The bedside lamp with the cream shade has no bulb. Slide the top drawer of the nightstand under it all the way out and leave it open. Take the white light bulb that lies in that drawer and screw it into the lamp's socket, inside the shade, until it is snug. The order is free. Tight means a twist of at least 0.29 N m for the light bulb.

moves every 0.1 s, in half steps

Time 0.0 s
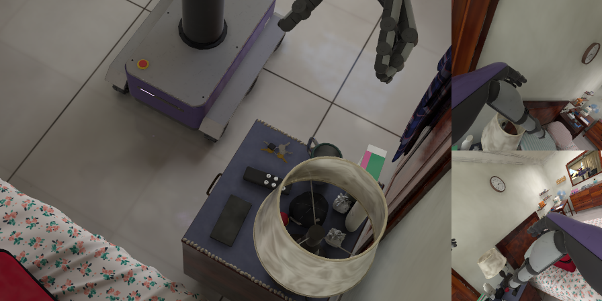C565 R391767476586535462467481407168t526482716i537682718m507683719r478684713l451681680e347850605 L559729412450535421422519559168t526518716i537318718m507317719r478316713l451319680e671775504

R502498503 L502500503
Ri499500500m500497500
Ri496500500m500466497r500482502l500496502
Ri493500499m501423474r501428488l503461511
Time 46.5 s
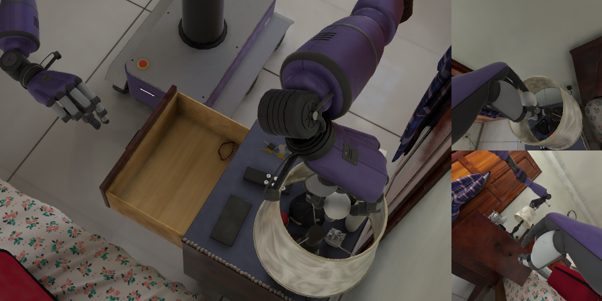C565 R417940481565551443545414475013t526554718i537610719m503576630r483570616l463569604e346914644 L571803361499600501402499521030t526454717i526375719m511421610r482425598l461427589e601758472

hold
hold
hold
hold
L502500506
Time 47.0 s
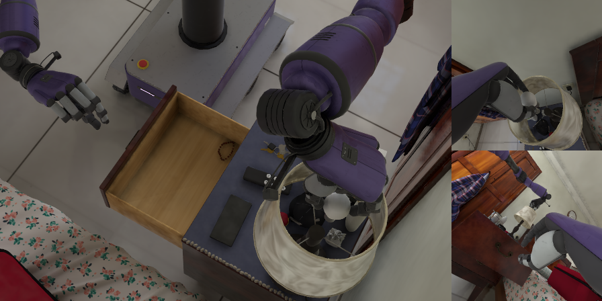C565 R417940481565551443545414475013t526554718i537610719m503576630r483570616l463569604e346914644 L571804361500600500402500521030t526454717i526375719m511421610r482425598l461427589e601758472

hold
hold
hold
hold
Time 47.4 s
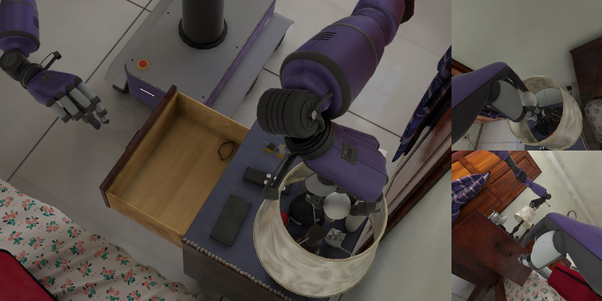C565 R417940481565551443545414475013t526554718i537610719m503576630r483570616l463569604e346914644 L571804361500600500402500521030t526454717i526375719m511421610r482425598l461427589e602758472

hold
hold
hold
hold
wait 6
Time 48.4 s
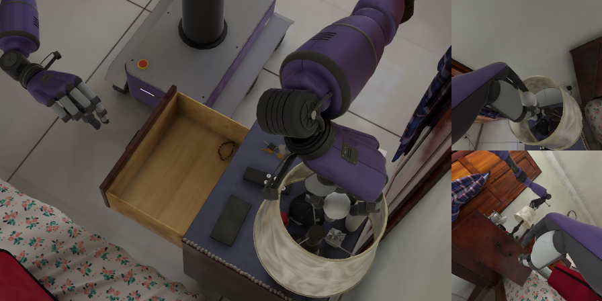C565 R417940481565551443545414475013t526554718i537610719m503576630r483570616l463569604e346914644 L571804361500600500402500521030t526454717i526375719m511421610r482425598l461427589e601758472

hold
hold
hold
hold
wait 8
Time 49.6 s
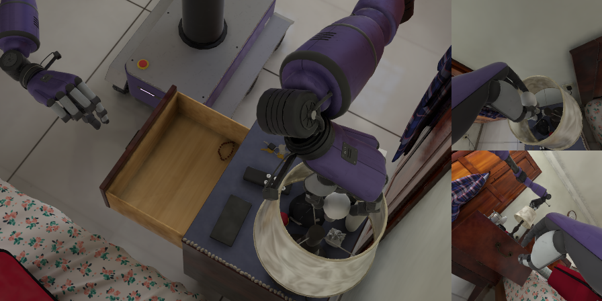C565 R417940481565551443545414475013t526554718i537610719m503576630r483570616l463569604e346914644 L571804361500600500402500521030t526454717i526375719m511421610r482425598l461427589e601758472

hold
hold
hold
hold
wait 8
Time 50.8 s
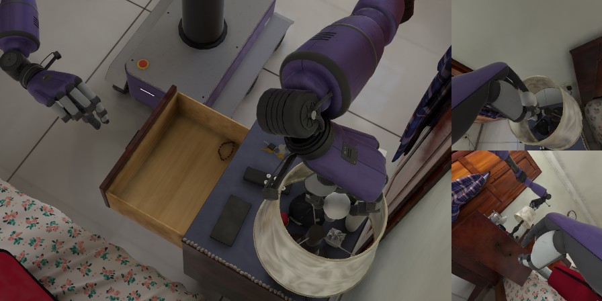C565 R417940481565551443545414475013t526554718i537610719m503576630r483570616l463569604e346914644 L571804361500600500402500521030t526454717i526375719m511421610r482425598l461427589e601758472

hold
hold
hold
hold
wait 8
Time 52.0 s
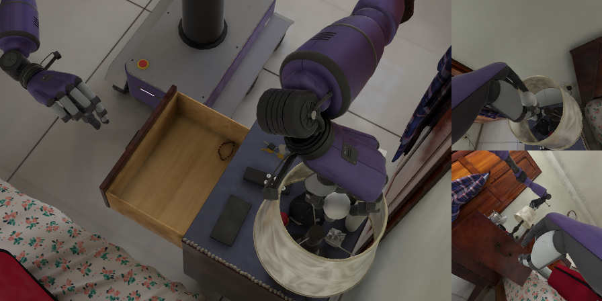C565 R417940481565551443545414475013t526554718i537610719m503576630r483570616l463569604e346914644 L571804361500600500402500521030t526454717i526375719m511421610r482425598l461427589e601758472

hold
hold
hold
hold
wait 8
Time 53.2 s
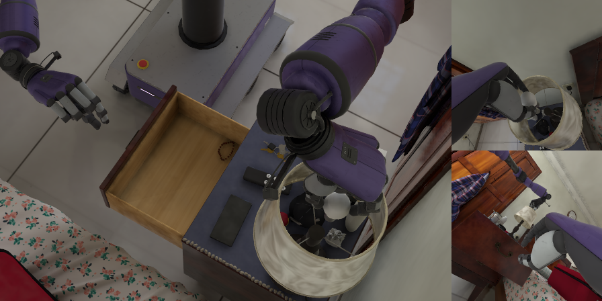C565 R417940481565551443545414475013t526554718i537610719m503576630r483570616l463569604e346914644 L571804361500600500402500521030t526454717i526375719m511421610r482425598l461427589e601758472

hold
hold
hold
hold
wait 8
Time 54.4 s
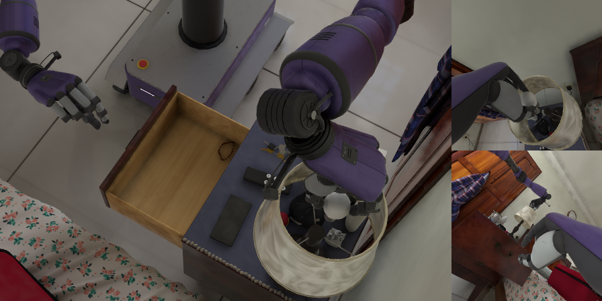C565 R417940481565551443545414475013t526554718i537610719m503576630r483570616l463569604e346914644 L571804361500600500402500521030t526454717i526375719m511421610r482425598l461427589e601758472

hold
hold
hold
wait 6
L500512503
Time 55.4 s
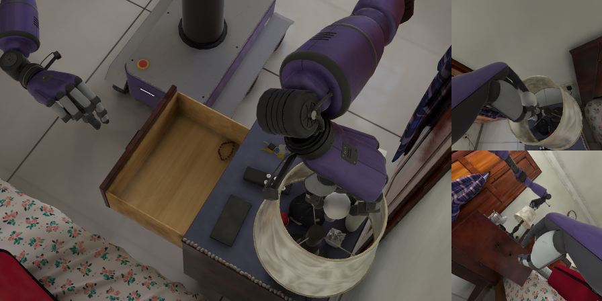C565 R417940481565551443545414475013t526554718i537610719m503576630r483570616l463569604e346914644 L571804361500600500402500521030t526454717i526375719m511421610r482425598l461427589e601758472

L498528504
L497548502
L496560501
L497564502e476528480
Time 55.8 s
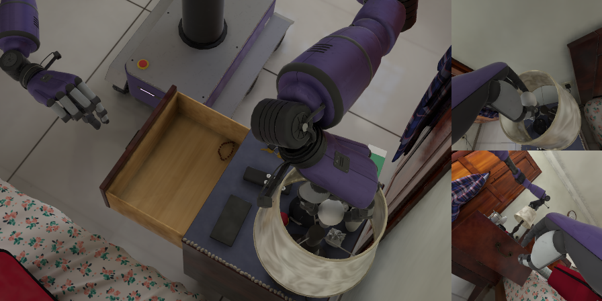C565 R417940481565551443545414475013t526554718i537610719m503576630r483570616l463569604e346914644 L570816361500600499402501521030t526454717i526375719m511421610r482425598l461427589e604762470

L497562502e476528480
L501550504e476528480
L502540503e475528481
L502528503
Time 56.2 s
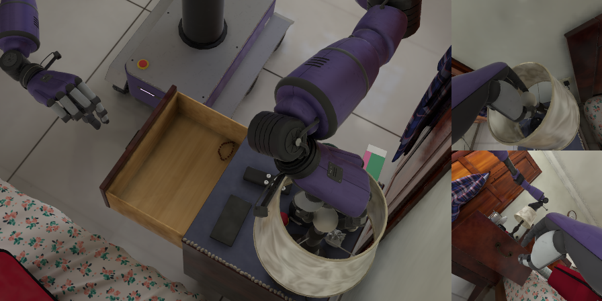C565 R417940481565551443545414475013t526554718i537610719m503576630r483570616l463569604e346914644 L570826361501600499402501521030t526454717i526375719m511421610r482425598l461427589e607766469

L501518504
L501506504
L502500503500500500500
hold
hold
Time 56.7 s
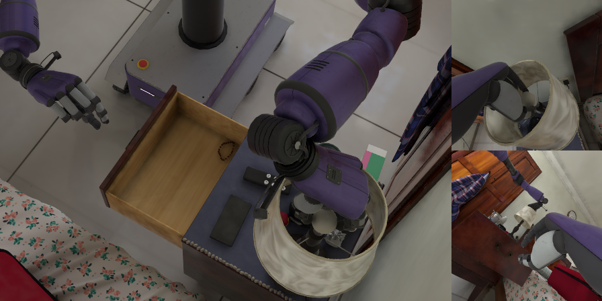C565 R417940481565551443545414475013t526554718i537610719m503576630r483570616l463569604e346914644 L570829361500600500402500521030t526454717i526375719m511421610r482425598l461427589e608768469

hold
hold
L501496504
hold
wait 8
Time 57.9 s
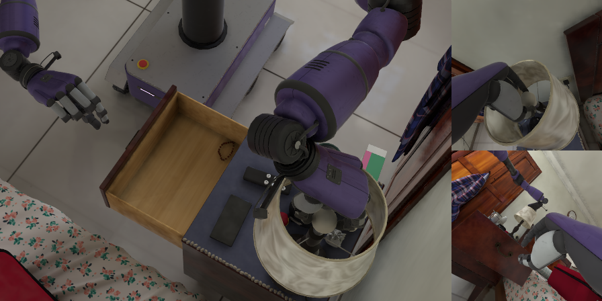C565 R417940481565551443545414475013t526554718i537610719m503576630r483570616l463569604e346914644 L570829361500600500402500521030t526454717i526375719m511421610r482425598l461427589e608768469

hold
hold
hold
hold
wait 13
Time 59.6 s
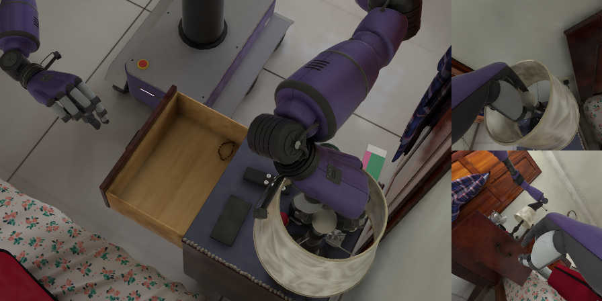C565 R417940481565551443545414475013t526554718i537610719m503576630r483570616l463569604e346914644 L570829361500600500402500521030t526454717i526375719m511421610r482425598l461427589e608768469

hold
hold
hold
hold
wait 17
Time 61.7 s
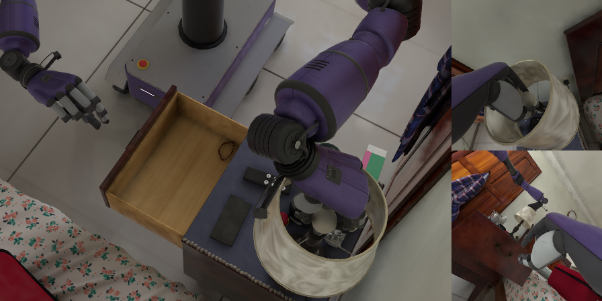C565 R417940481565551443545414475013t526554718i537610719m503576630r483570616l463569604e346914644 L570829361500600500402500521030t526454717i526375719m511421610r482425598l461427589e608768469

hold
hold
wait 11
Lt500485497
hold
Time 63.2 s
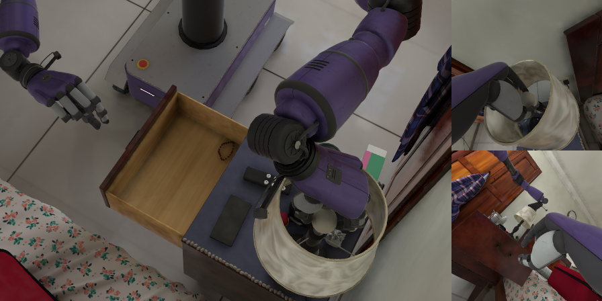C565 R417940481565551443545414475013t526554718i537610719m503576630r483570616l463569604e346914644 L570829361500600500402500521030t526454717i526375719m511421610r482425598l461427589e608768469

hold
hold
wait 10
L500500503
L500504503
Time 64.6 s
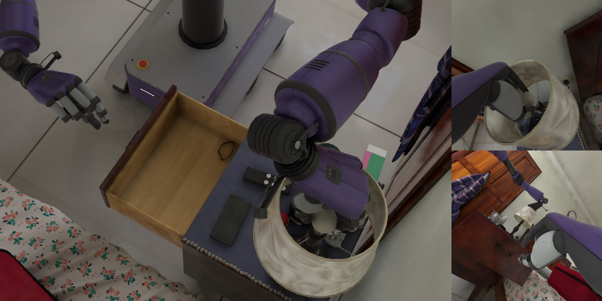C565 R417940481565551443545414475013t526554718i537610719m503576630r483570616l463569604e346914644 L569829361500600500402500521030t525454717i526375719m511421610r482425598l461427589e608768469

L500506503
L502508503
L502506503
L502506503
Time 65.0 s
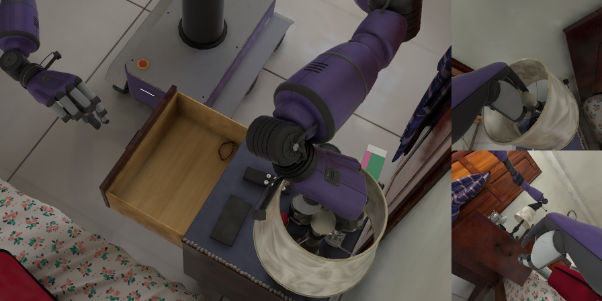C565 R417940481565551443545414475013t526554718i537610719m503576630r483570616l463569604e346914644 L569831361500600500402500521030t525454717i526375719m511421610r482425598l461427589e608769469

L502508503
L501498504t503485497
R501498502 L501498502
hold
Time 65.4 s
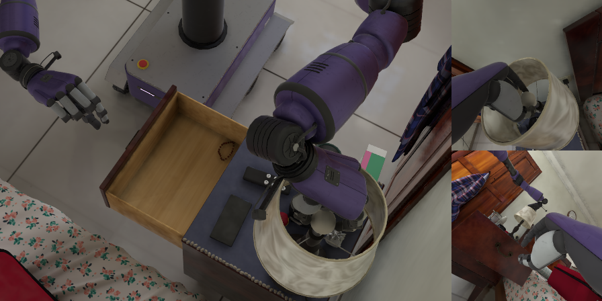C565 R417940481565551443545414475013t526554718i537610719m503576630r483570616l463569604e346914644 L569831361500600500402500521030t525454717i526375719m511421610r482425598l461427589e609769469

hold
hold
hold
hold
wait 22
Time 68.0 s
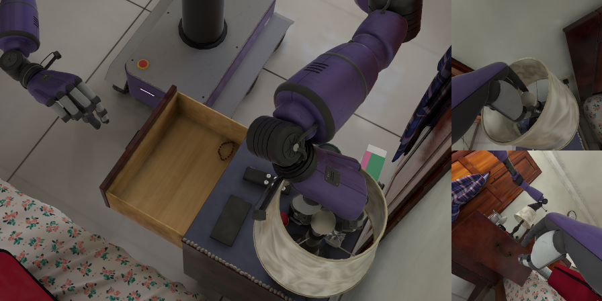C565 R417939481565551443545414475013t526554718i537610719m503576630r483570616l463569604e346914644 L569831361500600500402500521030t525454717i526375719m511421610r482425598l461427589e609769469

L502498503500538500500
L503500505500574500500t504481496i503519497
L506500508500590503500i503520496e599522534
L503500505500596503500t502480495i503520496e603530540
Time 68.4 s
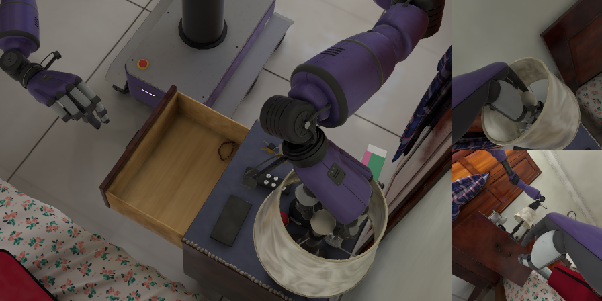C565 R417939481565550443545414475013t526554718i537610719m503576630r483570616l463569604e346914644 L570831362502600501422501562030t527454718i526376719m511421610r482425598l461427589e626771475

L502500506500594503500
L503500505499586506500t500480495
L503500505497580507500
L503500505497572507500e546540521
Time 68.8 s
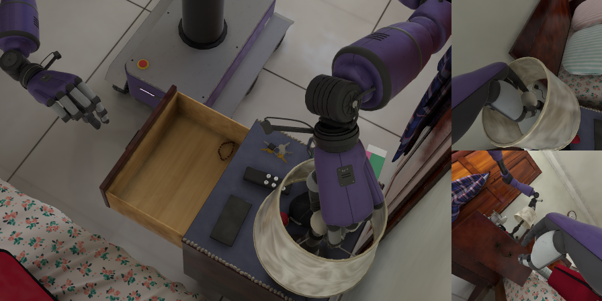C565 R417939481565550443545414475013t526554718i537610719m503576630r483570616l463569604e346914644 L570832362503600501472500596030t527454718i527376719m511421610r482425598l461427589e647782484

L505500504497566507500
L505498504499564506500
L505500504499562506500
L505500504499560506500e498514494
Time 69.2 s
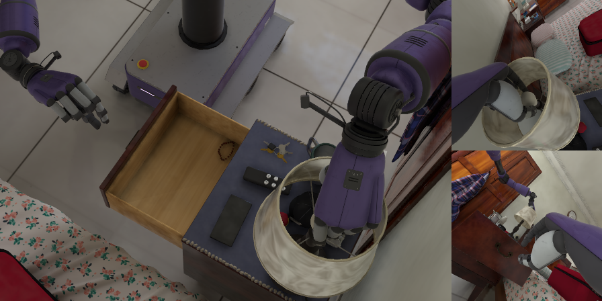C565 R417939481565551443545414475013t526554718i537610719m503576630r483570616l463569604e346914644 L570832362503600500530499595030t527454718i527376719m511421610r482425598l461427589e654789489

L505498504499560506500
L506500501501560504500
L504500502501558504500
L504500502501558504500e449488462
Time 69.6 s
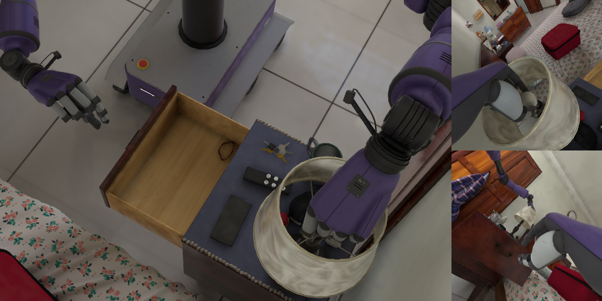C565 R417939481565551443545414475013t526554718i537610719m503576630r483570616l463569604e346914644 L571832362501600500567499575030t527454718i527376719m511421610r482425598l461427589e653791487

L504500502501558502500t501482496i502517497
L503498500500542500500t501492499i501508499
L501500502500520500500t500501500i500501500l500500501
L502500503500506500500t500502500i500498500l500500501
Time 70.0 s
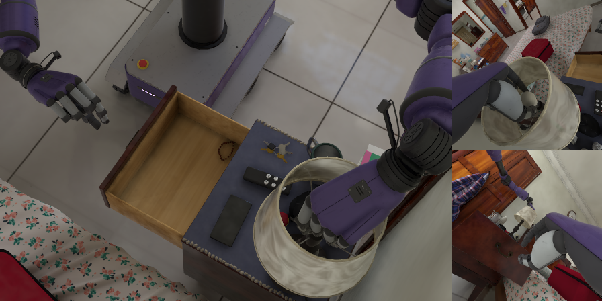C565 R417940481565551443545414475013t526554718i537610719m503576630r483570616l463569604e346914644 L571832362500600499590500544031t527455718i527375719m511421610r482425598l461427589e646789482

Lt499503500i500497500l501500500
Lt499504500i500497500l501500500
Lt499509500i500495500m500502507r500501503l501501503
L500494503500480500500t500507500i500498500m500503512r500501507l502505506
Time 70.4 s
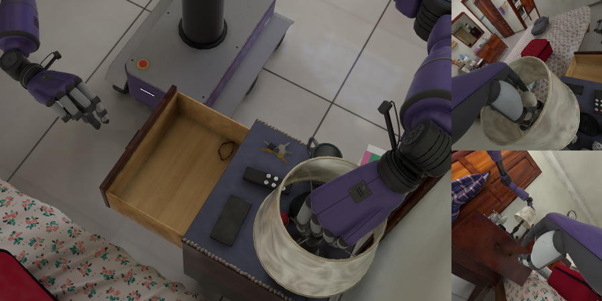C565 R417940481565551443545414475013t526554718i537610719m503576630r483570616l463569604e346915644 L571832362500600499590500544036t527459718i527372719m511421610r482425598l461427589e646789482

L500494503500454500500t500505500i500501500m500503513r500502506l502506508
L502494503500440500500m500500511r500503511l501501507
L502494503498438501500m500499508r500501507l500500505
L500496503498440501500r500499506l501500503e506490508
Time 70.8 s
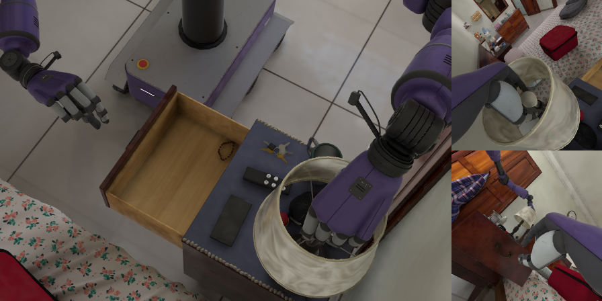C565 R417939481565550443545414475013t526554718i537610719m503576630r483570616l463569604e346914644 L571832362500600501569499573041t527465718i527371719m511424625r483428609l462431598e653791487

L500496503497442500500m500500503r500500504l502501505
L500494503497440500500l501500503
L500496503499440498500l501500503
L500498503500440497500r500502502
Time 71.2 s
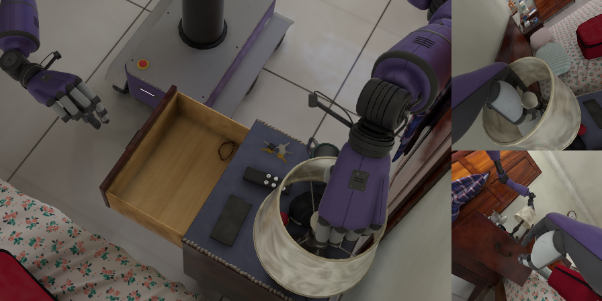C565 R417939481565551443545414475013t526554718i537610719m503576630r483570616l463569604e346914644 L571831362499600500521501598041t526465718i527371719m511424629r483428614l463432603e655789490

L498498501500436497500e440474456
L498496501502430496500l500500501
L498498501502426496500
L497496502504420495500
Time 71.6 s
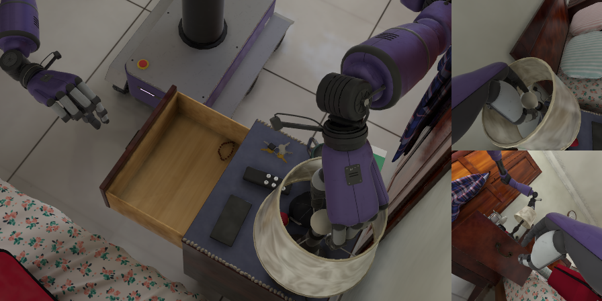C565 R417940481565551443545414475013t526554718i537610719m503576630r483570616l463569604e346914644 L571831361498600499466501594041t527465718i527371719m511424629r483430616l462432604e647784484

L497496502504416495500t500495500
L497496500504420495500t500491500i500505500e365452436
L498498501505430494500t500491500
L500494503504454492500t500492500i500505500
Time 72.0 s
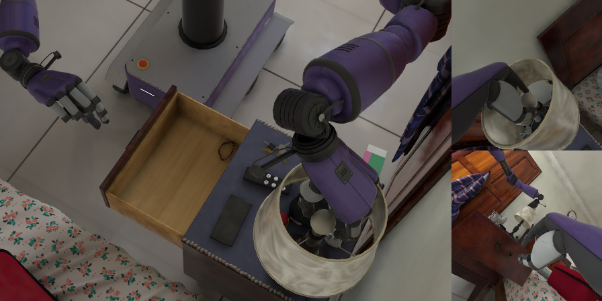C565 R417940481564551443545414475013t526554718i537610719m503576630r483570616l463569604e346914644 L570831361497600499418499557033t526459718i527375720m511424629r483430616l462432604e627776474

L500496503503482493500t500499500i499505500
Li499505500
Lt501493499i500504499r500500499
Lt501483497i501509498m500500496r500499496l501499496
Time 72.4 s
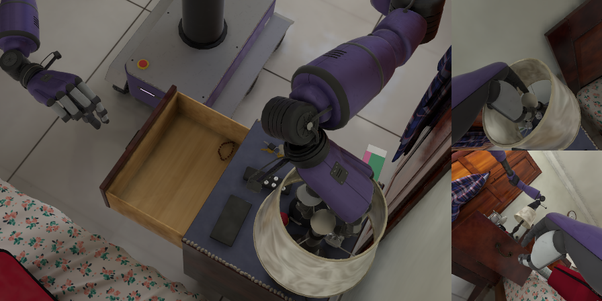C565 R417939481565551443545414475013t526554718i537610719m503576630r483570616l463569604e346914644 L570831361500600500413500550031t526458718i526378720m511424629r483430616l462432604e622774472

Lt502476495i502516496m500501494r500500495
Lt502476495i502519496r500500495l502499495
Lm500500494r500500495l501499496
Lm500500494r500499495l501499496
